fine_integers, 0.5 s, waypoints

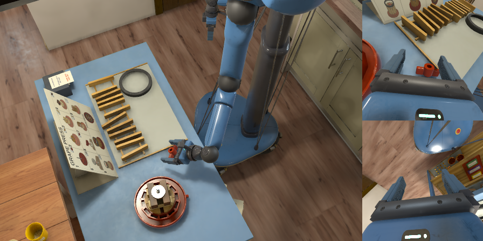R 176 -215 889, 0 0 -100, 0 100 0, 94. L 341 491 848, 82 -26 -51, -30 -95 -1, 85. Base. Camera 206 1213 2355, 5 -51 -86, -100 -7 -2
17609,-21489,88904,-10,-31413,1,9400,34149,49143,84789,25804,-4085,14675,8528,0,0,0

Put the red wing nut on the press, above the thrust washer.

17614,-21498,88899,-8,-31413,0,9400,34180,49128,81961,25741,-4076,14650,8528,-19,4,0
